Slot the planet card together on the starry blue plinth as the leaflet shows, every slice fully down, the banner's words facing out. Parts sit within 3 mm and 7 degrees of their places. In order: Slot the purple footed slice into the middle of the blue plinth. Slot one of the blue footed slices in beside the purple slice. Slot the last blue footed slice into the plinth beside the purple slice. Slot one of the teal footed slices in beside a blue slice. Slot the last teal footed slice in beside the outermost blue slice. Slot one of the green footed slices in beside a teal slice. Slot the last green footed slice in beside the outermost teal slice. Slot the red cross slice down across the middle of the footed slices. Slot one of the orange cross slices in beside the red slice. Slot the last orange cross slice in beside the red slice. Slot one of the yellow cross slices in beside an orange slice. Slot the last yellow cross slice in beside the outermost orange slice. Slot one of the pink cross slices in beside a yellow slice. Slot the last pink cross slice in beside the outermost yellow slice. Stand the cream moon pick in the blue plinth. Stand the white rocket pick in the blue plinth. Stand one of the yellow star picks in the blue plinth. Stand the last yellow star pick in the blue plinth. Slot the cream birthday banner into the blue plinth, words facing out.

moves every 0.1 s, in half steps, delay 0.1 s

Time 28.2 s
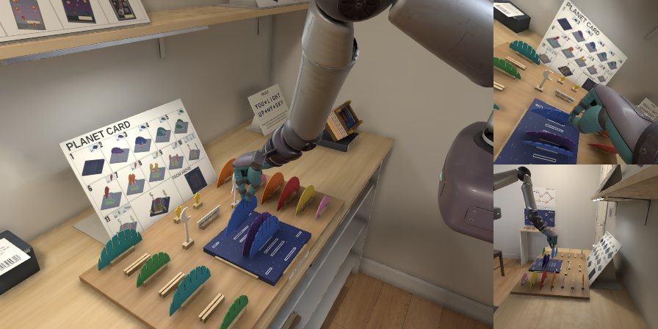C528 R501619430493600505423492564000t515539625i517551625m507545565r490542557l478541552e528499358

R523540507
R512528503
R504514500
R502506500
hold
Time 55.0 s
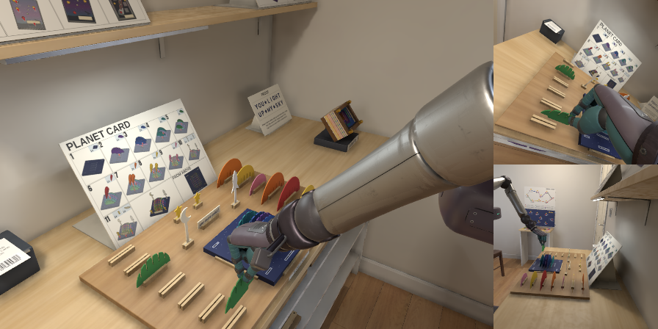C528 R501625382491599507423488563000t515538625i517550625m507544565r490541558l478541552e552510312

R574466639e428490575
R577486645502500504500
R575504643502500504500
R571526630502500504500e414582591
R561540611502500504500
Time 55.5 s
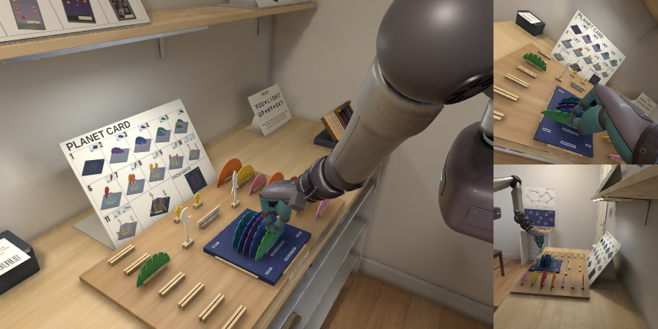C528 R514622408488599508424486563000t515538625i517550625m506544565r490542557l478541552e539511326

R544546577
R527544547
R512536519
R505526507
R504514502t502509497i500496499
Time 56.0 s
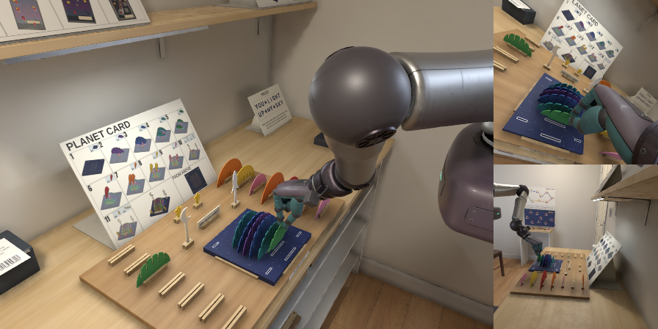C528 R521631422487599509424484563000t515538625i517550625m506544565r490542557l478541552e528529340

hold
hold
hold
R502500500
R500504502498504498500
R500508504496506496500
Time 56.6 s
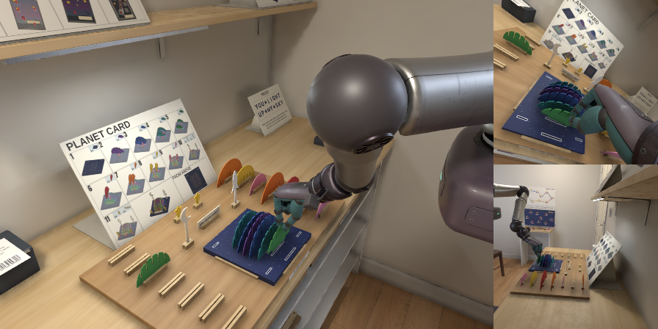C528 R521632422487599509424484563000t515539624i517552626m506544565r490542557l478541552e528530340

R500510504
R502510502
R502510502e500512498
R502510500e502516496
R502510500e499514494
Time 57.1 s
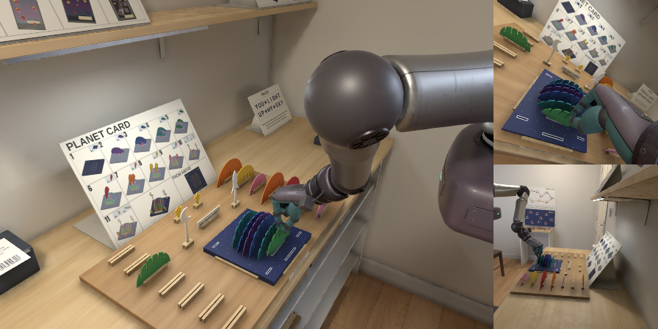C528 R521634422489599508425487565000t515539624i517552626m506544565r490542557l478541552e527529341

R502510500e500510500
R502498500i501493498e500496500
Re500496500
hold
hold
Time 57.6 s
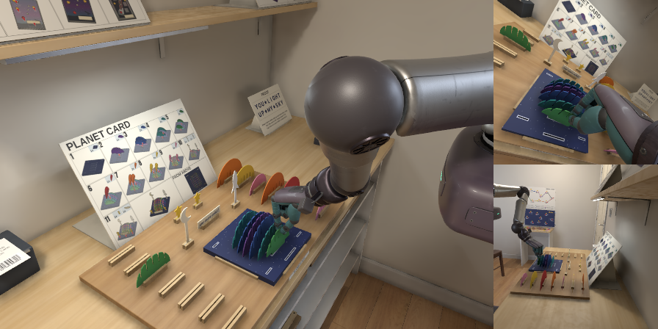C528 R521635422489599508425487565000t516540624i516552626m506544565r490542557l478541552e527530341

hold
hold
R506494499505494509500
R508492497509488513500
R510492497509488513500
R506492499
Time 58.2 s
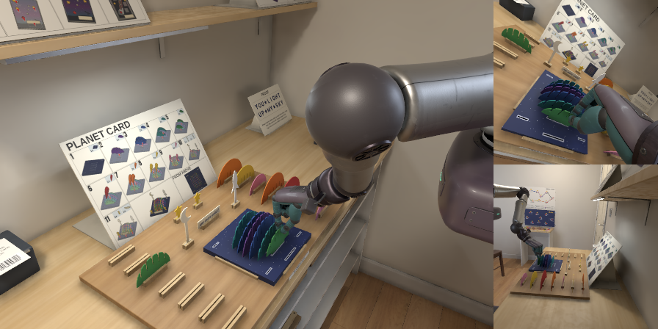C528 R521634422485598510423482562000t516540624i516552626m506544565r490542557l478541552e528535338

R504496500
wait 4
R502500500
R502502500
R502506500
R502508500
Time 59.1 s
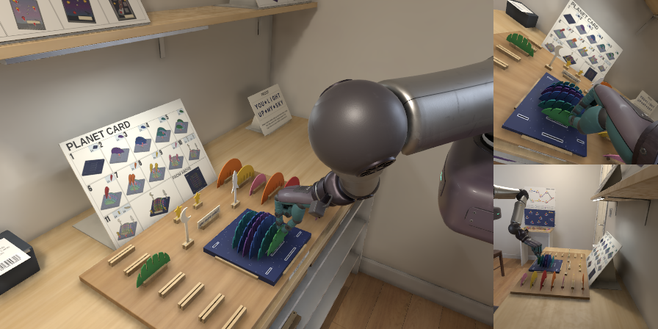C528 R521634422482598511423479560000t516540624i516552626m506544565r490542557l478541552e528536338

R504510502t500507498i501492497
R504510502
R502510502
R502506500
R504498500i501495498
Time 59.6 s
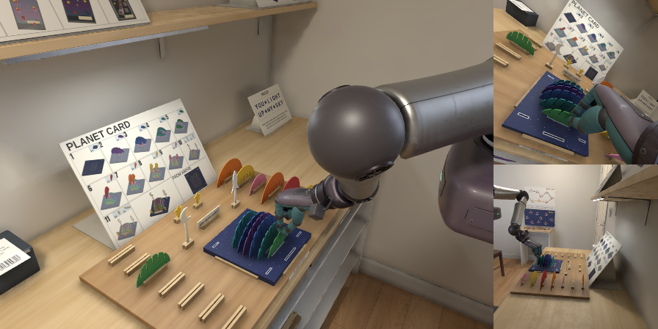C528 R521636422482598511423479560000t515538624i517550625m506544565r490542557l478541552e528537339

hold
hold
hold
hold
hold
R500492502496500498500
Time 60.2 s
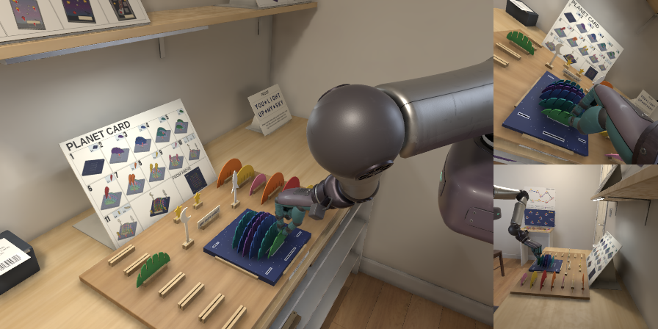C528 R522636422482598511423479560000t515538625i517550625m506544565r490542557l478541552e528537339

R498486504492502495500
R498484504492502495500
R500488502
hold
hold
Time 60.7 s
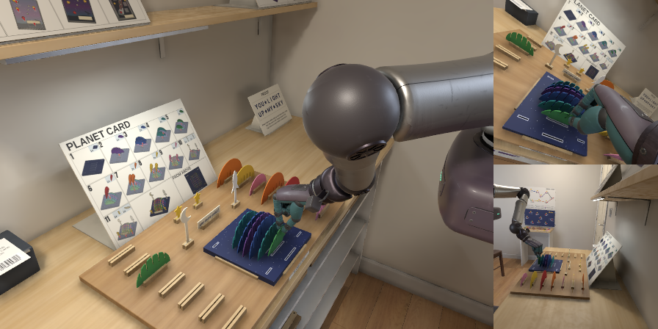C528 R521634422485599508423483561000t515538625i517550625m506544565r490542557l478541552e527532341

hold
R502500502496506496500
R502498502495510493500
R502498502495510493500t502509497i501496499
R502498502496504496500
hold
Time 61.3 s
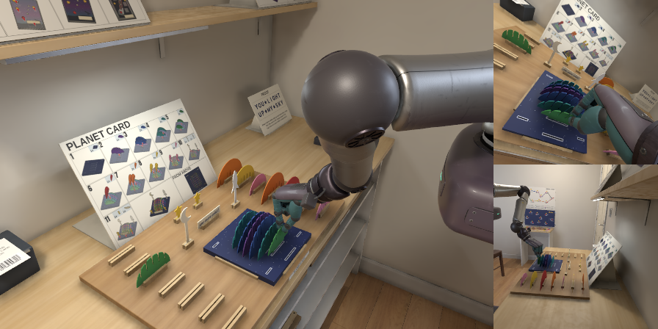C528 R521634422488599506425487565000t515538625i517550625m506544565r490542557l478541552e527529343

hold
hold
hold
R502502500
R502506500
R502508500
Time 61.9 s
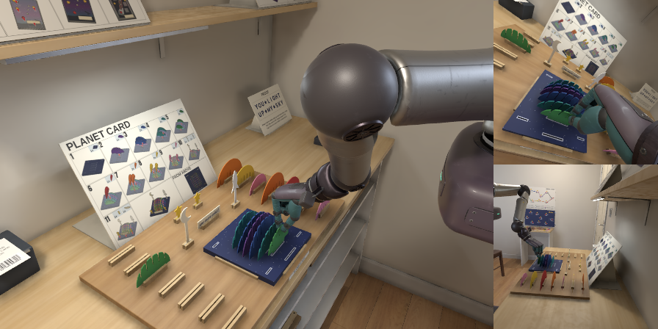C528 R521634422489599505425488565000t515539624i517552626m506544565r490542557l478541552e526528343

R502510502
R502510502
R502510502
R502508500
R504498500i501493498
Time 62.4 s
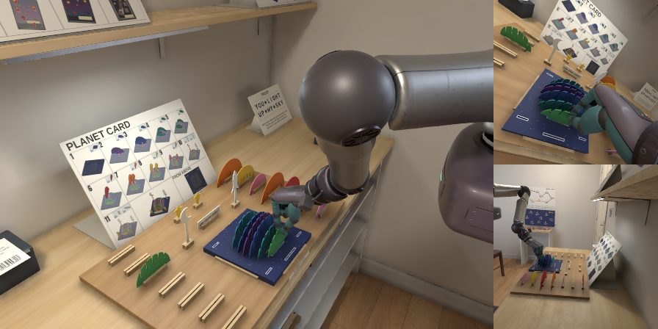C528 R521636423489599505425488565000t515540624i517552626m506544565r490542557l478541552e526530344

hold
hold
R502498500
hold
hold
